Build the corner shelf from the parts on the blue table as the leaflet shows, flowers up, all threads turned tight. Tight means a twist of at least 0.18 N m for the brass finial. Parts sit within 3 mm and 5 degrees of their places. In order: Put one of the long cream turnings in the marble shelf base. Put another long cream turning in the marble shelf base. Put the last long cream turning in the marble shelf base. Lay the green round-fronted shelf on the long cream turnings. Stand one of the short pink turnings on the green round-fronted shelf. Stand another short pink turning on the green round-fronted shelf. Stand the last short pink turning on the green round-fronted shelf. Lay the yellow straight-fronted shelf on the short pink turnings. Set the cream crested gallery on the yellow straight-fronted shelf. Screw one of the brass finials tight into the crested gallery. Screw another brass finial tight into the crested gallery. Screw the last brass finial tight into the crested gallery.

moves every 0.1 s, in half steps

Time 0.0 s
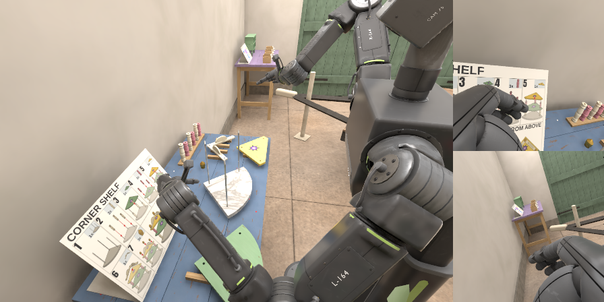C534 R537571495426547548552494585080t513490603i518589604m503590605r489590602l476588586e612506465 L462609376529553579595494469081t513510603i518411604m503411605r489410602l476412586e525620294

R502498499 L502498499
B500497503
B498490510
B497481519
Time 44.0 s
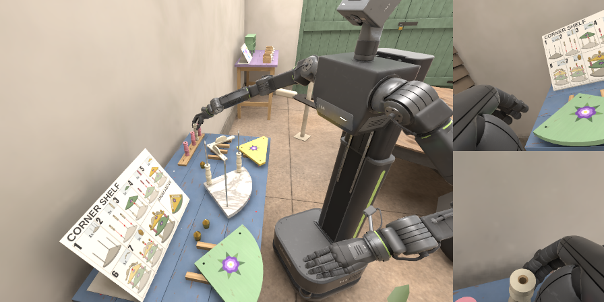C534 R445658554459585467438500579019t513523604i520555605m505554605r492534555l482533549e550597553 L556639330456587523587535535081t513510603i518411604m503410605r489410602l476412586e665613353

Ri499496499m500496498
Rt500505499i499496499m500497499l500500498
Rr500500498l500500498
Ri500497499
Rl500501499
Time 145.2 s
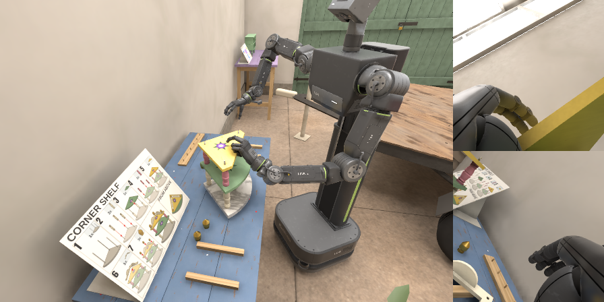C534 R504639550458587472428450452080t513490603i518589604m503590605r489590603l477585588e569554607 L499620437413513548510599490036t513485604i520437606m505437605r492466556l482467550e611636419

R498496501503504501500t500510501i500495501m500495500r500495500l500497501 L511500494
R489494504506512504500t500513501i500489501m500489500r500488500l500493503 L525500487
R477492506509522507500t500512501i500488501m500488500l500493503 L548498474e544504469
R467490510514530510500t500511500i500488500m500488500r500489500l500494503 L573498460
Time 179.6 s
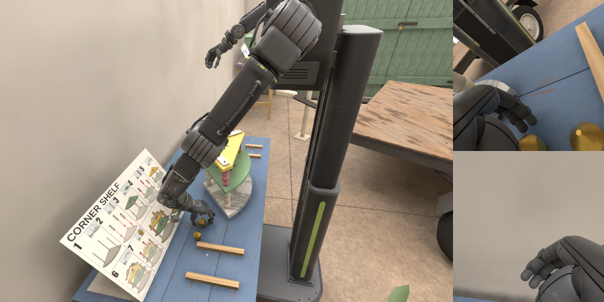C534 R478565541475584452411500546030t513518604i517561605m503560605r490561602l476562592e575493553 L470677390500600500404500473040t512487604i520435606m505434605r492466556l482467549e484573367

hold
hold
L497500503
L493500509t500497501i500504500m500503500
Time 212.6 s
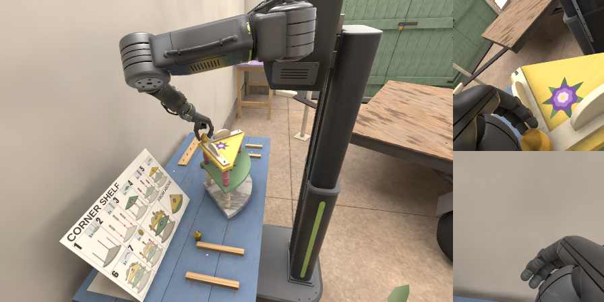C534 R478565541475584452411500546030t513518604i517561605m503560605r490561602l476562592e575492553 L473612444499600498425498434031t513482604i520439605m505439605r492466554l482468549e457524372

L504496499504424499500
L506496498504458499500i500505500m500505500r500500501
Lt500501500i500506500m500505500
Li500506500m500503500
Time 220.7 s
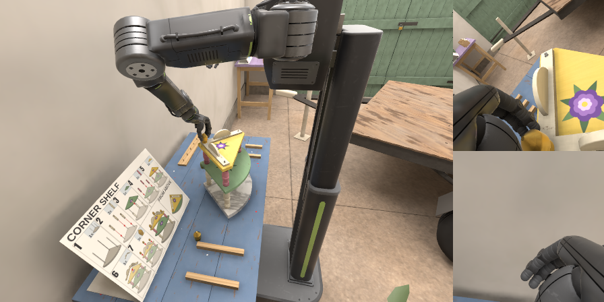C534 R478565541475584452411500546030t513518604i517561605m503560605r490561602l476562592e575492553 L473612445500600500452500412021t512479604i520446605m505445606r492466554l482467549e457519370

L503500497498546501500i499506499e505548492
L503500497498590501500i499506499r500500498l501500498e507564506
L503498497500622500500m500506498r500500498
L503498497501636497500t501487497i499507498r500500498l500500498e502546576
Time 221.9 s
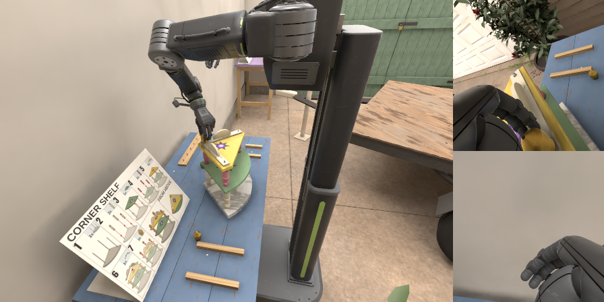C534 R478565541476584452411500546030t513518604i517561605m503560605r490561602l476562592e575492553 L473612444500600501454499589021t514479604i520445606m505446605r492466548l482466543e462522408

L502498499496602501500e527468562
L502498499498558501500t498490498i499506499m500504499r500499499l500499500
L502498499501506502500t499497499i500502499m500502499r500499500l500499500
L504498499501464502500t500501500i500500499m500500499r500501500l500501500
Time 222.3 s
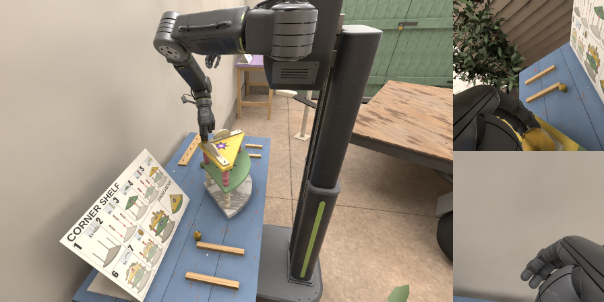C534 R478565542475584452411500546030t513518604i517561605m503560605r490561602l476562592e575492553 L473612444500600500485500599021t514479605i521444606m505445606r492465547l482465543e465518415

L504498499501424502500t500502500i500499500m500499500r500501500l500501500
L502498499501396502500t500502500i499499500m500498500e477540443
L501500497500380500500t500503500i499498500m500498500
L500500496502374499500t500504500i499497500m500496500
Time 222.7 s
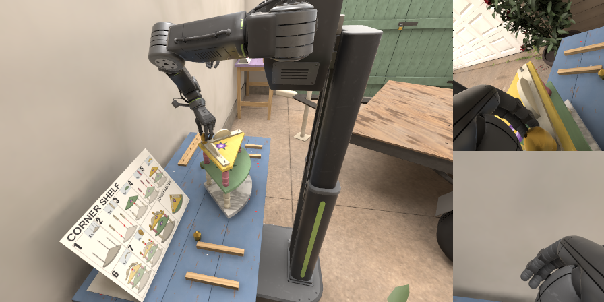C534 R478565542475584452411500546030t513518604i517561605m503560605r490561602l476562592e575493553 L473612445499600500430499572027t514482605i520442606m505443605r492466548l482466543e462523407

L499500496502372499500t500503500i500497500
L500498496502370499500t500501500i500497500m500497500r500500502l501500501
L500498496502370499500t499499500r500499504l500500501
L500498496502372499500t499499500r500500504l501501504
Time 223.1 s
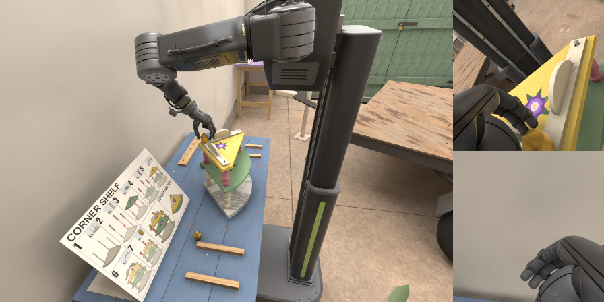C534 R478565541475584452411500546030t513518604i517561605m503560605r490561602l476562592e575493553 L473612445499600500400499504032t514483605i520439606m505439605r492466550l482466544e458527390

L501498497502372499500l500501503
L501498497502372499500r500500502
L501498497502370499500r500500502l500500501e500472419
L501498497504376499500t499497500i500504500m500503500r500500504l500500503
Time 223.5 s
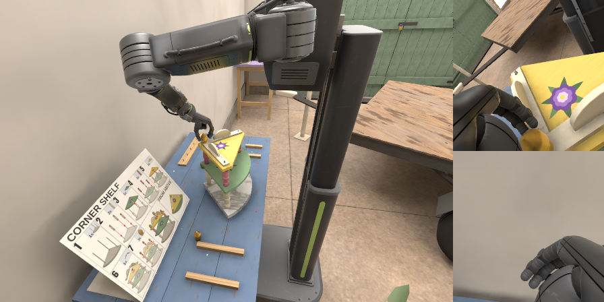C534 R478565541475584452411500546030t513518604i517561605m503560605r490561602l476562592e575493553 L473612445499600498425498434031t513483605i520438606m505439605r492466553l482467547e457526374

L504498499504406499500t499495500i500506500m500505500
L504496499504440499500i500507500m500505500e498468490
L504496499504470499500t500495500i500507500m500506500
Lt501500500i500507500m500506500
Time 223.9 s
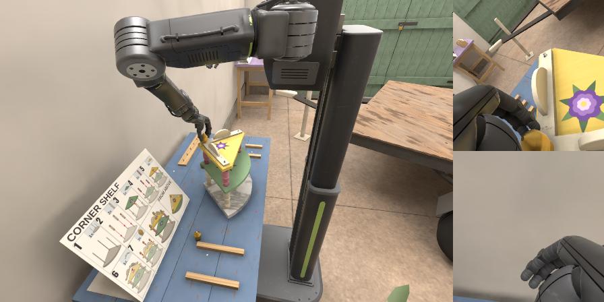C534 R478566541475584452411500546030t513518604i517561605m503560605r490561602l476562592e575493553 L473612445500600500452500412023t511481605i520445606m505445606r492466556l482467550e457519371

Lt501497499i500503499m500501499
Lt502491498i499503498m500502498r500500499
Lt502486497i499505498m500504498r500500497l501500498
Lt502489498i499505499m500504499
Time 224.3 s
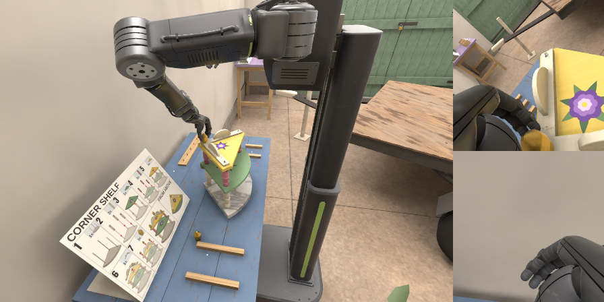C534 R478565541475584452411500546030t513518604i517561605m503560605r490561602l476562592e575492553 L473612445500600500453500412022t511479604i520446606m506445605r492466554l482467549e457519370

L503500497499526503500i499505499
L503500497499570503500m499504498r500500498l501500498e506560500
L501500497498608501500t502489498i499506498r500500498
L501498497499630498500t501488497m500504498r500500498l500500498e503554561
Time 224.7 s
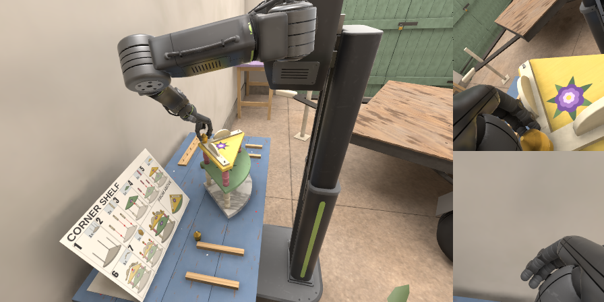C534 R478565541475584452411500546030t513518604i517561605m503560605r490561602l476562592e575492553 L473613444498600499421498438021t513479605i520446606m505445605r492466552l483467546e457526370

L502498499501638497500t500488497i499507498m500505499r500500498l500500498
L504498499501642497500t500488497m500506498r500500498e504518609
L504498499499642498500r500500498l500499498
L504498499498642501500m500505498r500500498e513486623
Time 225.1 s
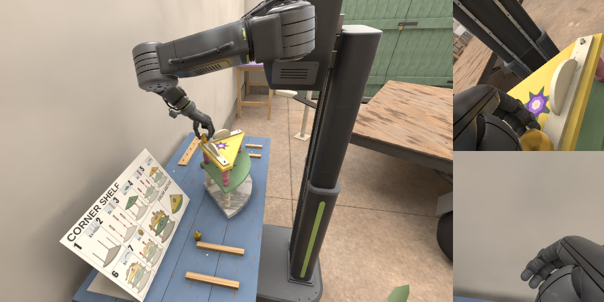C534 R478565541475584452411500546030t513518604i517561605m503560605r490561602l476562592e575492553 L473613444500600501400500506021t513479605i520446606m505446605r492466550l482467544e458531386

L504498500498642501500e519466627
L504498500499642503500e526448633
L502498499497642503500t498487497r500499499l500499499e533442624
L502496499497642503500e536440604
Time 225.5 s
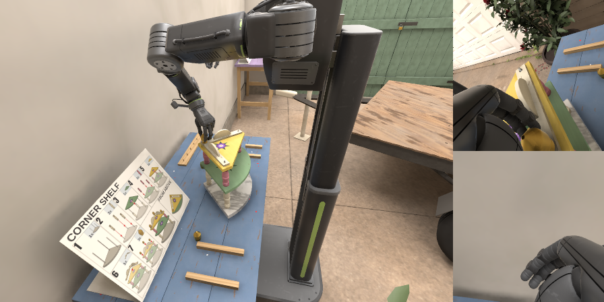C534 R478565541476585452411500546030t513518604i517561605m503560605r490561602l476562592e575492553 L473613444500600501445499584020t515479605i520445606m505446605r492466548l482465543e461524406

L502496499496620501500t496487497m500503499
L502498499498582501500
L504498499500530500500t498494499i499504499m500502499
L503498497501484502500t500501500i500501500m500501500e499498498
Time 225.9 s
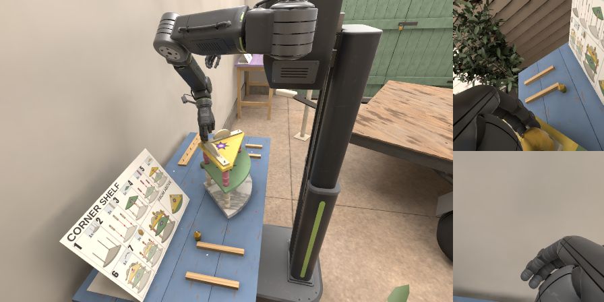C534 R478566542475584452411500546030t513518604i517561605m503560605r490561602l476562592e575492553 L473612445500600500486500599021t514478605i521444606m505445605r492465548l482465543e465519415

L504498499501442502500t501502500i500500499m500500499
L504498499501408502500t500502500i500499500m500499500
L504498499500386500500t500502500i499498500m500498500e474546429
L499500496500376500500t500503500i499498500m500497500
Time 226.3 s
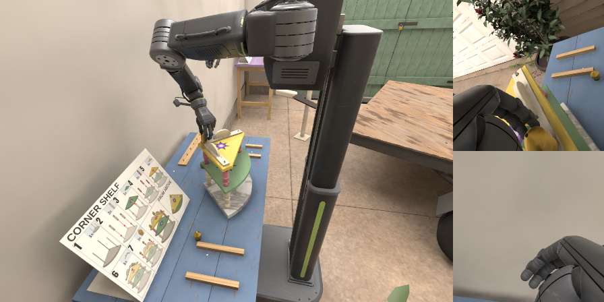C534 R478565542475584452411500546030t513518604i517561605m503560605r490561602l476562592e575492553 L474612445499600500437500578026t514481605i521442606m505443605r492465548l482465543e462522409

L498500494502372499500t500504500i499495499m500496500r500501503l500501503
L498500494502372499500t499502500i500496500e477518404
L500500496502370499500t499500500i500498500m500498500l500501505e482522394
L501498497502370499500r500500504l500501503
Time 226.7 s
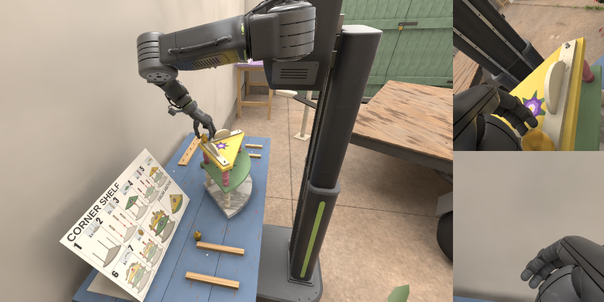C534 R478565541475584452411500546030t513518604i517561605m503560605r490561602l476562592e575492553 L473612445499600500401499513032t513483605i520438606m505440605r492466551l482466547e458527392

L501498497502370499500m500499500l500500502
L501498497502372499500r500500503l500500501e496494397
L501498497502372499500t499500500l500500501
L501498497502372499500r500500502l501501502e498456437
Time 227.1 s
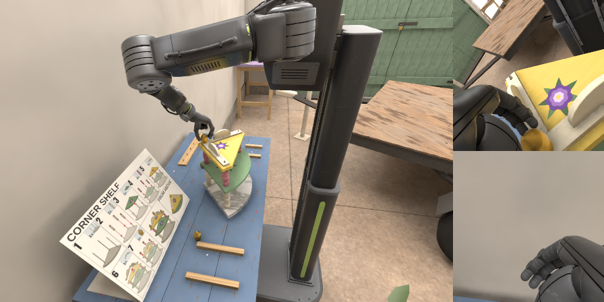C534 R478565541475584452411500546030t513518604i517561605m503560605r490561602l476562592e575493553 L473613445499600499419498442032t513483605i520439606m505439605r492466554l482467548e457527375

L501498497504390499500t499494500i500506500m500505500
L503498497504422499500e498460484
L504498499504456499500t500494500i500507500
Lt500499499i500507499m500505500
